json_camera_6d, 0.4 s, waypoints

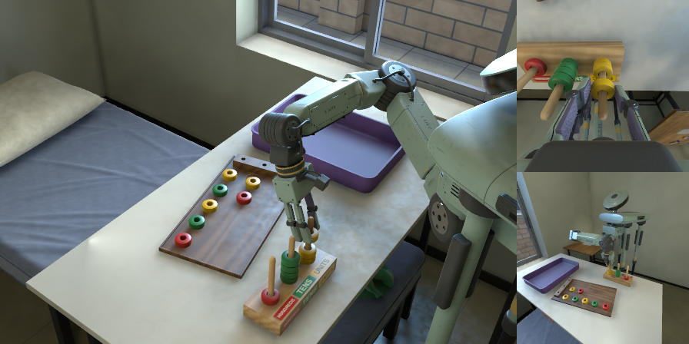R 110 126 1368, 27 87 42, 58 -49 65, 39. Base. Camera 1065, 2 -79 -61
{"arm": {"position": [0.110, 0.126, 1.368], "rotation": [-0.771, -0.071, 0.633, 0.579, -0.492, 0.650], "gripper": 0.039}, "base": [0.000, 0.000, 0.000]}

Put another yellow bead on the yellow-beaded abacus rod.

{"arm": {"position": [0.110, 0.152, 1.388], "rotation": [-0.772, -0.074, 0.631, 0.580, -0.489, 0.652], "gripper": 0.030}, "base": [0.000, 0.000, 0.000]}
